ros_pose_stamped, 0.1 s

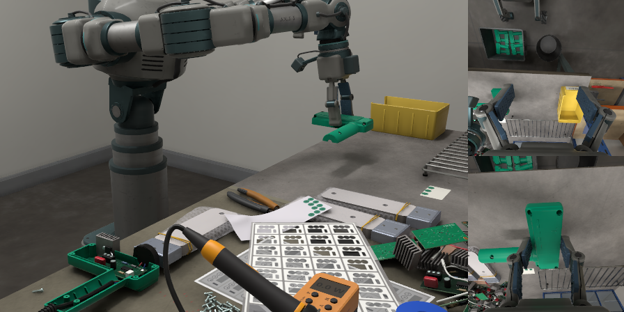R 596 45 95, 17 2 -98, 1 100 2, 47. L 415 222 241, 1 0 -100, 0 100 0, 96. Base. Camera 1074 -1011 375, -56 77 -31, 81 59 0
right_pose: {position: {x: 0.5957, y: 0.0451, z: 0.0953}, orientation: {x: 0.005, y: 0.996, z: 0.010, w: 0.086}}
right_gripper: {position: 0.0468}
left_pose: {position: {x: 0.4153, y: 0.2220, z: 0.2408}, orientation: {x: 0.000, y: 1.000, z: 0.000, w: 0.003}}
left_gripper: {position: 0.0960}
base: {forward: 0.0000, left: 0.0000, turn_left: 0.000}

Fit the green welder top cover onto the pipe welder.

right_pose: {position: {x: 0.5960, y: 0.0452, z: 0.0966}, orientation: {x: 0.005, y: 0.996, z: 0.009, w: 0.086}}
right_gripper: {position: 0.0373}
left_pose: {position: {x: 0.4154, y: 0.2222, z: 0.2408}, orientation: {x: 0.000, y: 1.000, z: 0.001, w: 0.003}}
base: {forward: 0.0000, left: -0.0002, turn_left: 0.000}
